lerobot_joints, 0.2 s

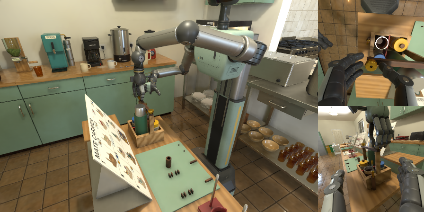R joints -21 36 13 111 -53 28 115, 448 -199 188, 50 87 -3, 87 -50 -1, 126, tips 0 -75 145, 23 74 147, 0 74 147, -23 74 147. L joints 109 -9 -113 71 -71 26 79, 546 -92 234, 0 0 -100, 2 100 0, 36, tips 0 28 145, 23 -26 146, 0 -26 147, -23 -26 146. Torso joints 772. Base. Camera 851 810 682, -38 -79 -48, -90 43 0
{"right_j1.pos": -20.7, "right_j2.pos": 35.6, "right_j3.pos": 13.0, "right_j4.pos": 111.4, "right_j5.pos": -53.1, "right_j6.pos": 27.5, "right_j7.pos": 115.2, "right_grip.pos": 100, "right_thumb_x.pos": 0.0, "right_thumb_y.pos": -75.3, "right_thumb_z.pos": 145.1, "right_index_x.pos": 23.0, "right_index_y.pos": 73.6, "right_index_z.pos": 146.7, "right_middle_x.pos": 0.0, "right_middle_y.pos": 73.6, "right_middle_z.pos": 146.7, "right_ring_x.pos": -23.0, "right_ring_y.pos": 73.6, "right_ring_z.pos": 146.7, "left_j1.pos": 108.9, "left_j2.pos": -8.5, "left_j3.pos": -113.0, "left_j4.pos": 70.9, "left_j5.pos": -71.0, "left_j6.pos": 25.6, "left_j7.pos": 79.2, "left_grip.pos": 29, "left_thumb_x.pos": 0.0, "left_thumb_y.pos": 27.7, "left_thumb_z.pos": 145.1, "left_index_x.pos": 23.0, "left_index_y.pos": -25.7, "left_index_z.pos": 146.4, "left_middle_x.pos": 0.0, "left_middle_y.pos": -26.0, "left_middle_z.pos": 146.6, "left_ring_x.pos": -23.0, "left_ring_y.pos": -25.7, "left_ring_z.pos": 146.2, "t1.pos": 772.4, "forward.pos": 0.0, "left.pos": 0.0, "turn_left.pos": 0.0}

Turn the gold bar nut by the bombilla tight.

{"right_j1.pos": -20.7, "right_j2.pos": 35.6, "right_j3.pos": 12.9, "right_j4.pos": 111.3, "right_j5.pos": -53.1, "right_j6.pos": 27.5, "right_j7.pos": 115.0, "right_grip.pos": 100, "right_thumb_x.pos": 0.0, "right_thumb_y.pos": -75.3, "right_thumb_z.pos": 145.1, "right_index_x.pos": 23.0, "right_index_y.pos": 73.6, "right_index_z.pos": 146.8, "right_middle_x.pos": 0.0, "right_middle_y.pos": 73.6, "right_middle_z.pos": 146.8, "right_ring_x.pos": -23.0, "right_ring_y.pos": 73.6, "right_ring_z.pos": 146.8, "left_j1.pos": 108.8, "left_j2.pos": -8.4, "left_j3.pos": -113.1, "left_j4.pos": 70.8, "left_j5.pos": -70.8, "left_j6.pos": 25.7, "left_j7.pos": 107.0, "left_grip.pos": 28, "left_thumb_x.pos": 0.0, "left_thumb_y.pos": 27.6, "left_thumb_z.pos": 145.4, "left_index_x.pos": 23.0, "left_index_y.pos": -26.3, "left_index_z.pos": 146.2, "left_middle_x.pos": 0.0, "left_middle_y.pos": -26.4, "left_middle_z.pos": 146.5, "left_ring_x.pos": -23.0, "left_ring_y.pos": -25.7, "left_ring_z.pos": 146.1, "t1.pos": 773.2, "forward.pos": 0.1, "left.pos": 0.0, "turn_left.pos": 0.0}
